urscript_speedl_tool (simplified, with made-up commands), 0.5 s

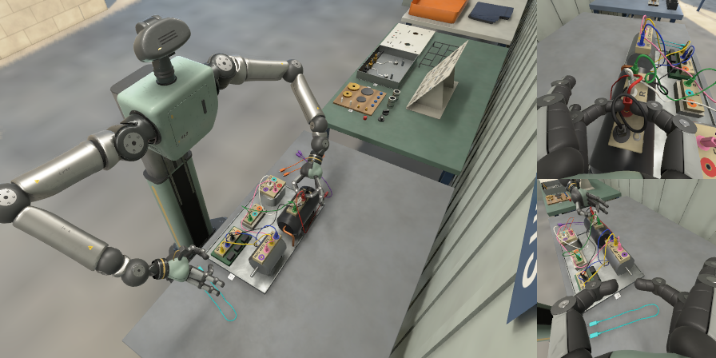R -222 995 526, 78 49 39, 45 -3 -89, 21, tips 0 -20 129, 23 102 129, 0 18 130, -23 101 130. L 103 1106 870, -33 48 -81, -92 3 40, 6, tips 0 14 128, 23 -77 145, 0 -10 131, -23 -77 145. Base. Camera 1247, -3 75 66, 100 4 0

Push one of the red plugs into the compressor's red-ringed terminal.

right: speedl(in_tool([0.000, 0.001, 0.001, 0.00, 0.00, 0.00]), a=5)
right: rq_move(212)
right: set_thumb([0.000, 0.000, 0.000])
right: set_index([0.000, 0.000, 0.000])
right: set_middle([0.000, 0.000, 0.000])
right: set_ring([0.000, 0.000, 0.000])
left: speedl(in_tool([0.013, -0.002, -0.006, 0.00, 0.00, 0.00]), a=5)
left: rq_move(255)
left: set_thumb([0.000, -0.004, -0.004])
left: set_index([0.000, 0.000, 0.000])
left: set_middle([0.000, 0.007, -0.007])
left: set_ring([0.000, 0.000, 0.000])
set_base([0.000, 0.000, 0.000])
